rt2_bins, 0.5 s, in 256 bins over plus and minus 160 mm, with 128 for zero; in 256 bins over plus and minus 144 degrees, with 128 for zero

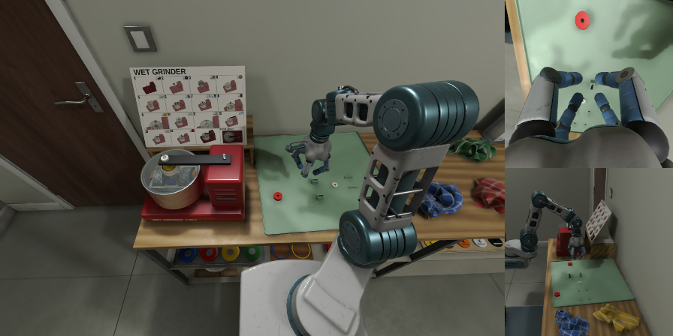R 505 -51 146, 0 0 -100, 87 -49 0, 39, tips 0 -29 158, 28 0 158, 0 29 158, -29 0 158. Base. Camera 15 163 776, 62 0 -79, -1 -100 0

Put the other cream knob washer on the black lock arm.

0 134 42 76 128 128 117 194 128 128 128 128 128 128 128 128 128 128 128 128 128 128 128
